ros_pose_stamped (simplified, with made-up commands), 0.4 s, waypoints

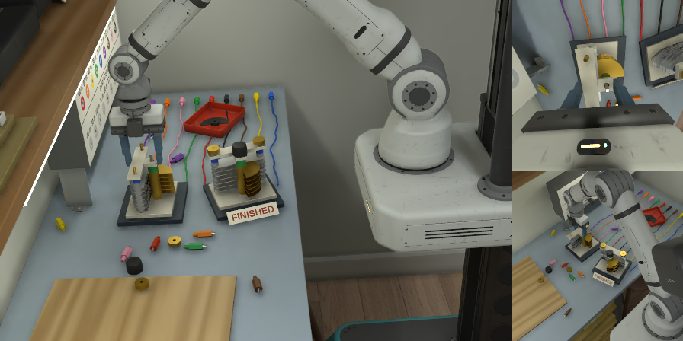R 633 -81 127, 0 1 -100, -100 3 0, 57. Base. Camera 374 1312 924, 1 -85 -52, -100 3 -6
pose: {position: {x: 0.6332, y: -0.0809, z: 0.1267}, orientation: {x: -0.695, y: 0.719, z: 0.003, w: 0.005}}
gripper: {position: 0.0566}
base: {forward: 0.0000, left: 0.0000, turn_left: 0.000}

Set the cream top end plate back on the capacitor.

pose: {position: {x: 0.6333, y: -0.0808, z: 0.1264}, orientation: {x: -0.696, y: 0.718, z: 0.004, w: 0.006}}
gripper: {position: 0.0701}
